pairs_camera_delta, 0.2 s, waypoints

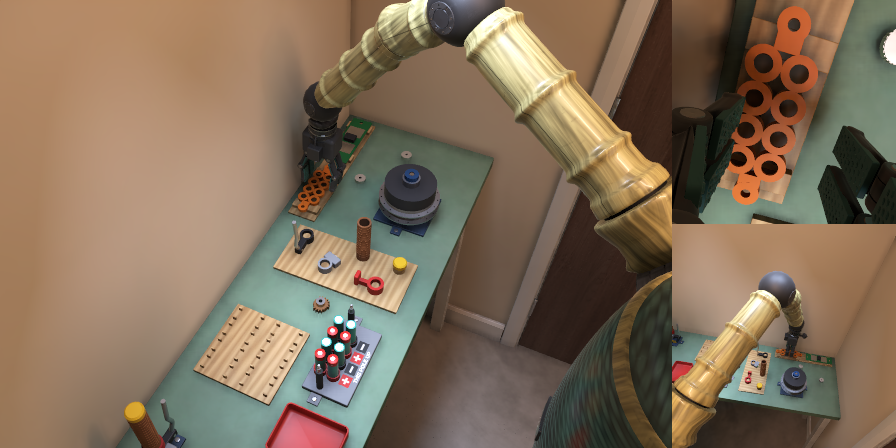R -35 -117 1578, -3 64 77, 90 35 -25, 64. Base. Camera 1195, 0 -65 -76

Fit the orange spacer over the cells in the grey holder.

position x=-4 y=+1 z=+5 | base forward=+0 left=+0 turn_left=+0.0
